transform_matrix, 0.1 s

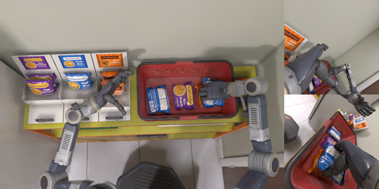R 577 -134 927, 15 4 -99, -26 97 0, 75, tips 16 -4 124, 21 85 126, 4 87 125, -12 82 121, -28 83 109. L 471 206 1109, 3 -99 14, -99 -5 -14, 96, tips 15 33 110, 21 -126 110, 4 -127 112, -12 -127 108, -30 -122 87. Base. Camera 221 106 2061, 26 5 -96, 21 -98 0
right matrix: -0.954 -0.258 0.154 0.577 -0.255 0.966 0.040 -0.134 -0.159 -0.001 -0.987 0.927; gripper: 0.075; thumb: 0.016 -0.004 0.124; index: 0.021 0.085 0.126; middle: 0.004 0.087 0.125; ring: -0.012 0.082 0.121; little: -0.028 0.083 0.109
left matrix: -0.151 -0.988 0.030 0.471 0.138 -0.051 -0.989 0.206 0.979 -0.145 0.144 1.109; gripper: 0.096; thumb: 0.015 0.033 0.110; index: 0.021 -0.126 0.110; middle: 0.004 -0.127 0.112; ring: -0.012 -0.127 0.108; little: -0.030 -0.122 0.087
base: 0.000 0.000 0.000

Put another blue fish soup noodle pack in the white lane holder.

right matrix: -0.954 -0.258 0.154 0.576 -0.255 0.966 0.040 -0.134 -0.159 -0.001 -0.987 0.964; gripper: 0.072; thumb: 0.015 -0.002 0.124; middle: 0.004 0.086 0.125; ring: -0.012 0.080 0.121; little: -0.028 0.083 0.110
left matrix: -0.151 -0.988 0.030 0.470 0.138 -0.051 -0.989 0.206 0.979 -0.145 0.144 1.109; index: 0.021 -0.126 0.111; little: -0.029 -0.122 0.088
